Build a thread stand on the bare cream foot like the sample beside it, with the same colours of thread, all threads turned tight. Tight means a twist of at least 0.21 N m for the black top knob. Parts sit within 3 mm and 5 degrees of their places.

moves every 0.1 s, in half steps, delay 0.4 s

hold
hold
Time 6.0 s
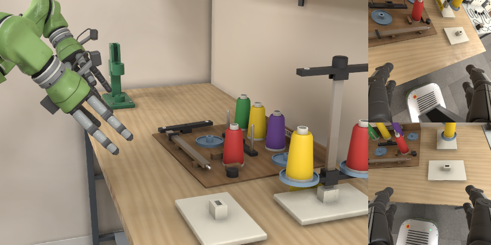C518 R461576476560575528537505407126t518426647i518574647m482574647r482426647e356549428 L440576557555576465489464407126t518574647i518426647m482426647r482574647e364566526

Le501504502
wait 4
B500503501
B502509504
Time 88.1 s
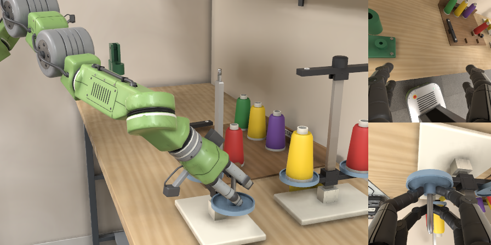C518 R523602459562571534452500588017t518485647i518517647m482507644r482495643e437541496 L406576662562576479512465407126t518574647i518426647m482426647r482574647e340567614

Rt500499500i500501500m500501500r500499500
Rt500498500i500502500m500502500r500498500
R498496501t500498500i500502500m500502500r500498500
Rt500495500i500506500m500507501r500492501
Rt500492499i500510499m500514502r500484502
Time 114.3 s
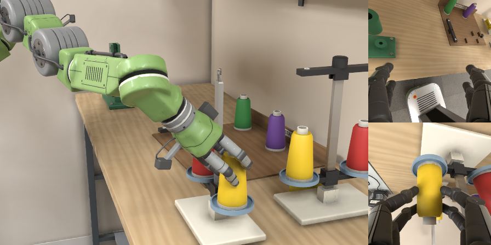C518 R519590457560573532452502588036t519474646i518526646m482525646r482475646e434541498 L406576662562576479512465407126t518574647i518426647m482426647r482574647e340567614

hold
hold
hold
Rt500506499i500492498m500494499r500507499
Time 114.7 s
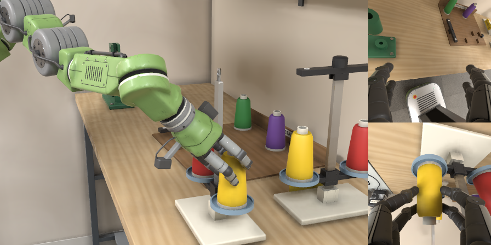C518 R519589457560573531452502588036t519474646i518526646m482525646r482475646e434541498 L406576662562576479512465407126t518574647i518426647m482426647r482574647e340567614

Rt500501500i500499500m500499500r500501500
Rt500499500i500501500m500501500r500499500
Rt500499500i500502500m500502500r500499500
Rt500498500i500502500m500502500r500498500
R494496499t500497500i500503500m500503500r500497500
R484482494t500490500i500508500m500509500r500490500
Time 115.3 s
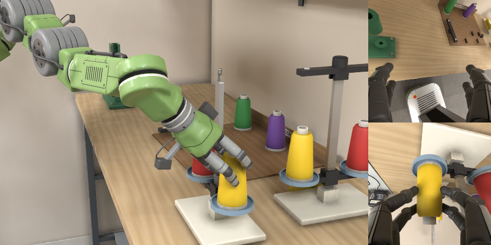C518 R519590457560573531452502588037t519474646i518527646m482525646r482474646e434541498 L406576662562576479512465407126t518574647i518426647m482426647r482574647e340567614

R471466487t499490500i500509500m500510500r500490500
R462454481502500499500t499493500i500507500
R455446478
R446436470
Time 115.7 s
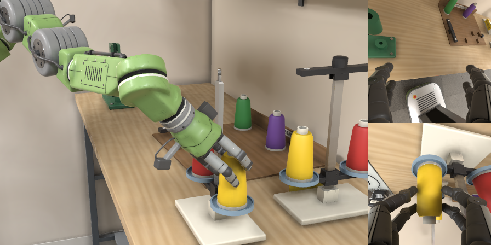C518 R519589457560573531452502588043t519471646i518530646m482529646r482471646e434541498 L406576662562576479512465407126t518574647i518426647m482426647r482574647e340567614

R437426464
R439416477501504504500
R446408500503514508500
R461406535504528516500
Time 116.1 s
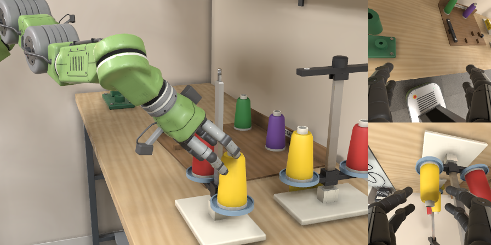C518 R510579453561573532452502588059t518462646i518537646m482537646r482463646e430539497 L406576662562576479512465407126t518574647i518426647m482426647r482574647e340567614

R477410564508542524500
R489418584508546524500
R498426593505542521500
R504434598503536518500
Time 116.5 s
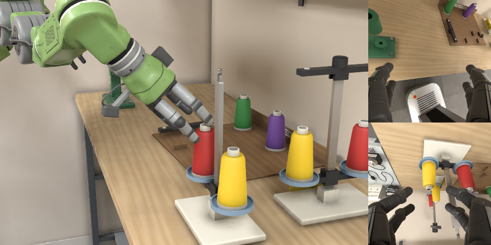C518 R498562449560575527459499591060t518462646i518538646m482538646r482462646e425534496 L406576662562576480512465407126t518574647i518426647m482426647r482574647e340567614

R506442601502534516500e501488563
R509452605502532513500e507502557
R514460608500528510500e513512552 Le501502502
R516468612497522507500
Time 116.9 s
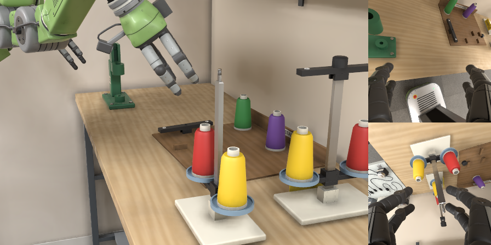C518 R496545466554583512491492599060t518462646i518538646m482538646r482462646e422531510 L406576662562576479512465407126t518574647i518426647m482426647r482574647e340567614

R519478615498518504500
R497498502500500500500
hold
R491504464
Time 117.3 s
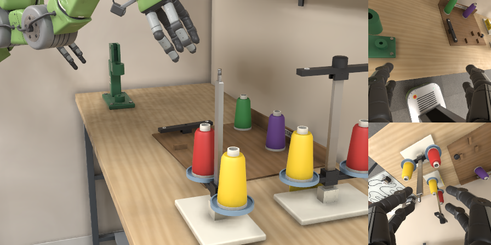C518 R498536487548588499514493599060t518462646i518538646m482538646r482462646e423531523 L406576662562576479512465407126t518574647i518426647m482426647r482574647e340567614

hold
hold
R499496508 L499504506
R499490533t500506500i500494500m500494500r500506500e501506509 L500522510e500500500
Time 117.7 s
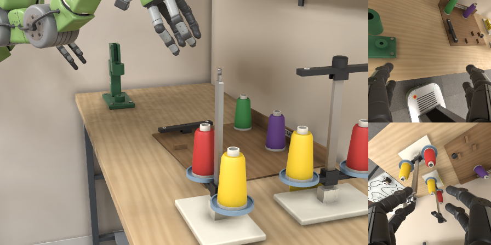C518 R499535490548588498516494599060t518462646i518538646m482538646r482462646e423531526 L406576662562576479512464407126t518574647i518426647m482426647r482574647e340567614

R500486559t500511500i500489500m500489500r500511500 L502540513
R504488584t500504500i500494500m500495500r500505500e504518529 L502552513e498504497
R506494601i500499500m500499500r500501500 L503552515
R508502610t500503500i500497500m500497500r500503500 L503550515
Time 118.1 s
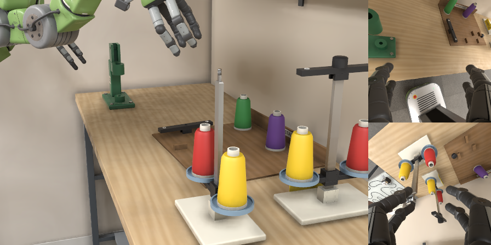C518 R499535491548588498516494599060t518462646i518538646m482538646r482462646e423531526 L406577662562576479512465407126t518574647i518426647m482426647r482574647e340567614

R507506613500498500500i500495499m500495499r500505499 L502544513
R506512611500494497500t500509499i500488498m500488498r500512498 L499528508
R505518610500490497500t500502500i500498500m500498500r500502500
R502528605501484494500t500504499i500495499m500495499r500505499
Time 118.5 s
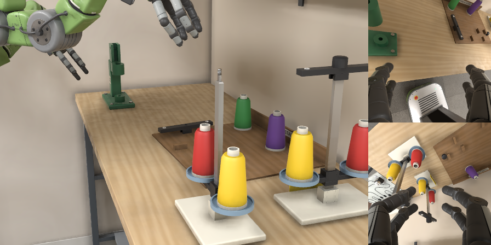C518 R500533509548588497516494599047t518468646i518531647m482532646r482469646e423534533 L407587665562576479512464407126t518574647i518426647m482426647r482574647e340568613

R498540600501476492500t500498500i500504501m500504501r500496501
R489556587500466490500t500498501r500497501
R481572576498460487500m500503501
R476582569498458484500
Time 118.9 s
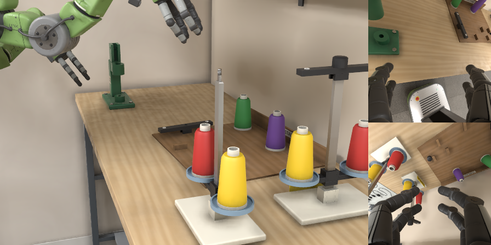C518 R502537533550587499511495599033t518475646i518524646m482524645r482476645e420538542 L408592666562576479512464407126t518574647i518426647m482426647r482574647e340570613

R474584566499460486500
R476580569499466488500
R479576574499472491500
R483574579500478493500
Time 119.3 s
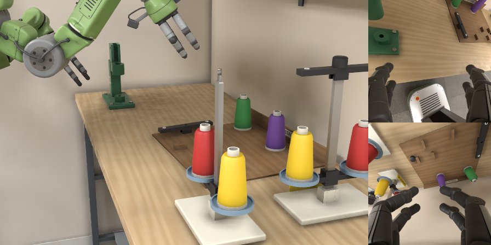C518 R500550551556582511486497599038t518473647i518526646m482527646r482473646e413552547 L408592666562576479512465407126t518574647i518426647m482426647r482574647e340570612

R485572582501486494500
R489570584500492497500
R490570586
R492570585
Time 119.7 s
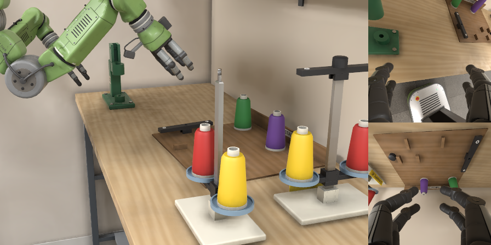C518 R495567567559578523463500593038t518473647i518527646m482527646r482473646e400565548 L408592666562576479512465407126t518574647i518426647m482426647r482574647e340570612

R492570582
R495572582
R496574584
R500572582
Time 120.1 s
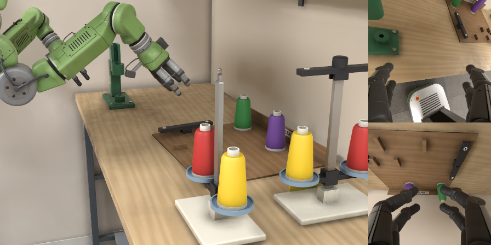C518 R493582585559577526459501591038t518473647i518527646m482527646r482473646e393570547 L408592666562576479512465407126t518574647i518426647m482426647r482574647e340570612

R502570575e512502506 Le501512504
R506558560
R509542540
R507520520
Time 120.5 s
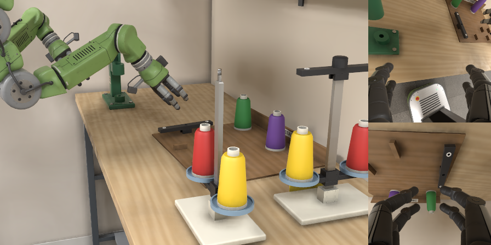C518 R492597603559577526459501591038t518473647i518527646m482527646r482473646e393572546 L408592666562576479512465407126t518574647i518426647m482426647r482574647e340570612

R501508504
hold
hold
hold
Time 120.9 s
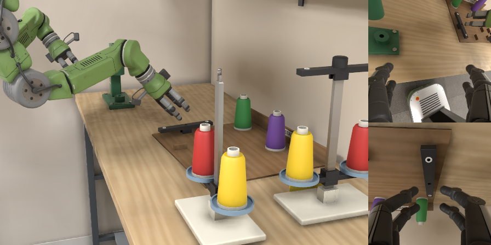C518 R494609614559577526459501591038t518473647i518527646m482527646r482473646e398572549 L408592666562576479512464407126t518574647i518426647m482426647r482574647e340571613

hold
R500500497 L499498498
hold
hold
R499498498
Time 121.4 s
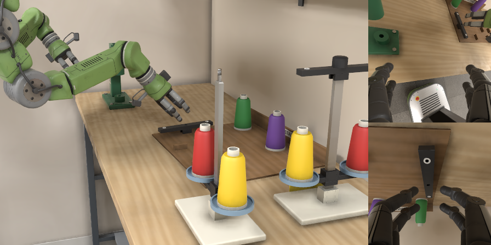C518 R494609614559577526459500591038t518473647i518527646m482527646r482473646e398573550 L408592666562576479512464407126t518574647i518426647m482426647r482574647e340571613

hold
R502500499
R510512503
R519524506
R524532510
R525534511501500502500
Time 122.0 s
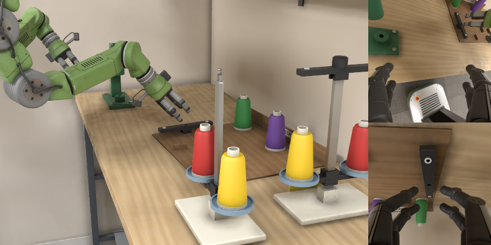C518 R494609614559577526459500591038t518473647i518527646m482527646r482473646e398573550 L408592666562576479512464407126t518574647i518426647m482426647r482574647e340571613

R523530511
R519524509
R510514503
hold
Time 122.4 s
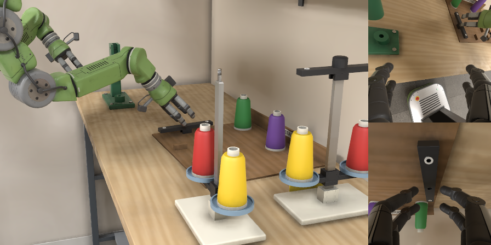C518 R498615616559577526459500591038t518473647i518527646m482527646r482473646e401573552 L408592666562576479512464407126t518574647i518426647m482426647r482574647e340571613

hold
hold
hold
Rt500504499i500498500m500498500r500502500
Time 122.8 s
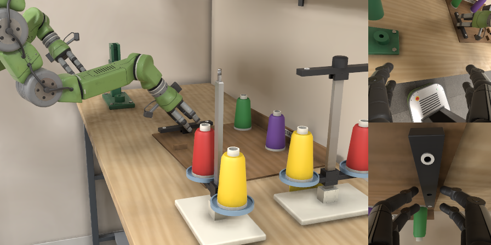C518 R502619617558577527459500591038t518473647i518527646m482527646r482473646e404573554 L408592666562576479512464407126t518574647i518426647m482426647r482574647e340571613

Rt500509499i500492500m500492500r500508500
R498498501t500513500i500489500m500489500r500512500
Rt500511500i500489500m500489500r500512500
Rt500501500i500498500m500498500r500503500
Rt500504497i500491496m500494497r500506497
Rt500509495i500484493m500488494r500512494
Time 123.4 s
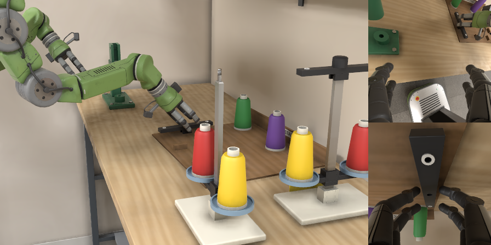C518 R502619617558577527459500591029t518478646i518523646m482523646r482477647e404573554 L408592666562576479512464407126t518574647i518426647m482426647r482574647e340571613

Rt500513494i500481492m500483493r500516492
R499494498i500483493m500488495r500512495
R499474498t500514495i500482493m500492497r500507497
R501450494500502500500i500481493
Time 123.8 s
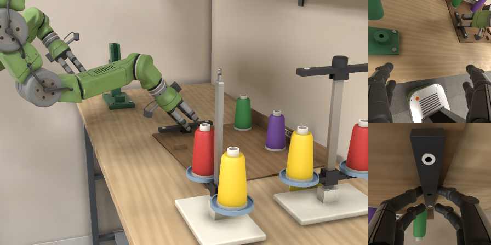C518 R502619617558577527459500591019t518483646i518518646m482515645r482486645e404573554 L408592666562576479512464407126t518574647i518426647m482426647r482574647e340571613

R506432478500512500500
R510428456500522500500t500513495
R516426437500528500500
R519426424500532500500
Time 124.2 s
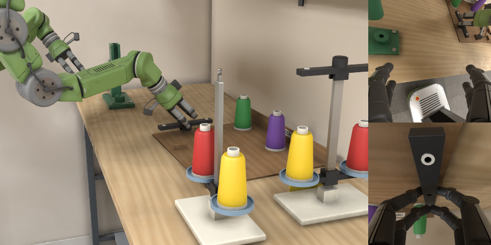C518 R502616617558577527459500591018t518484646i518517646m482506642r482494642e404573554 L408592666562576479512464407126t518574647i518426647m482426647r482574647e340571613

R519428417500534500500
R518432413497534500500
R518436408497538500500
R517440407500542500500
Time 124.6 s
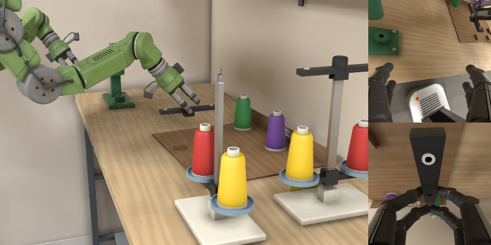C518 R505601607562577517474499597018t518484646i518518646m482506642r482494642e404571554 L408592666562576479512464407126t518574647i518426647m482426647r482574647e340571613

R515444405500544500500
R514446403498546501500
R514444403497548500500
R514440406497548500500
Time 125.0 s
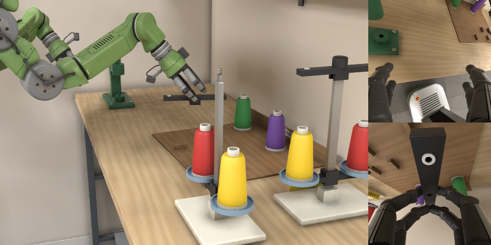C518 R509587588564577501499500600018t518484646i518518646m482506642r482494642e406568554 L408592666562576479512464407126t518574647i518426647m482426647r482574647e340571613

R514436411500548500500
R516432412500546500500
R517428414497542500500
R514430413497540500500
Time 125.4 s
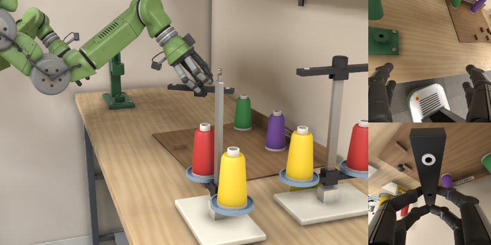C518 R512575568561577480532500595018t518484646i518518646m482506642r482494642e411565554 L408592666562576479512464407126t518574647i518426647m482426647r482574647e340571613

R512432410500538500500
R508436408500534500500
R505440405500530500500
R503446402497526500500
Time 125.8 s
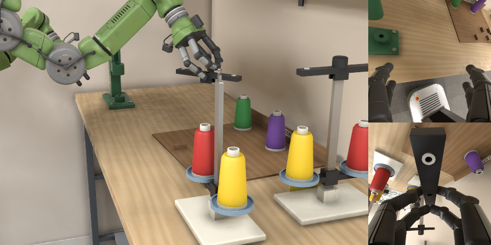C518 R516561549551577462560500580018t518484646i518518646m482506642r482494642e422559555 L408592666562576479512464407126t518574647i518426647m482426647r482574647e340571613

R501454398497524500500
R498458398499522498500
R497462396500522500500
R494466396500520500500
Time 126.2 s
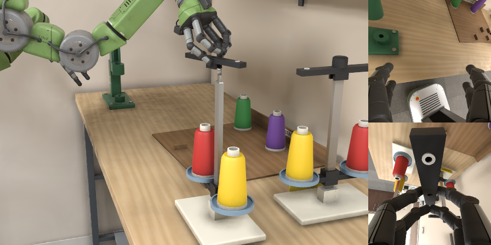C518 R518548529541577451577500564018t518484646i518518646m482506642r482494642e432550553 L408592666562576479512464407126t518574647i518426647m482426647r482574647e340571613

R494468396499520498500
R494472396499518498500
R493476394497520500500
R492484397497520500500
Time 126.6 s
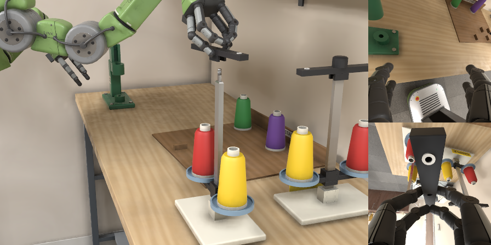C518 R517540506531577445587501550018t518484646i518518646m482506642r482494642e439544546 L408592666562576479512464407126t518574647i518426647m482426647r482574647e340571613

R493494419499518498500
R495504445499516498500
R496504474499510498500
hold
